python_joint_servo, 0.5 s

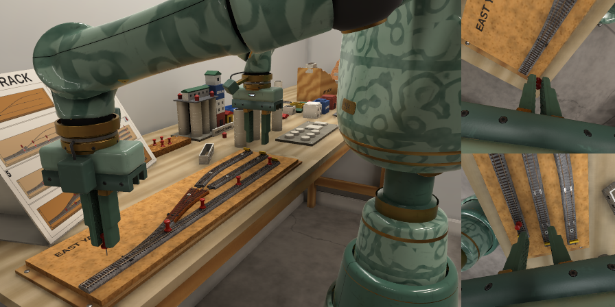R joints 67 43 -96 127 -151 100 6, 302 -151 67, 0 0 -100, 77 -64 0, 30. L joints 77 30 -90 56 -124 89 -109, 576 268 74, 0 0 -100, -94 34 0, 9. Torso joints 425. Base. Camera 462 708 318, -10 -94 -31, -99 12 -3
right.servo_j([1.162, 0.755, -1.678, 2.220, -2.643, 1.737, 0.110])
right.gripper.move(0.030)
left.servo_j([1.346, 0.521, -1.574, 0.984, -2.156, 1.561, -1.897])
left.gripper.move(0.009)
torso.move(0.425)
base.move(0.000, 0.000, 0.000)

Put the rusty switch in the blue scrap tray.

right.servo_j([1.229, 0.526, -1.646, 1.974, -2.543, 1.752, -0.011])
right.gripper.move(0.035)
left.servo_j([1.336, 0.516, -1.573, 0.960, -2.154, 1.545, -1.907])
left.gripper.move(0.000)
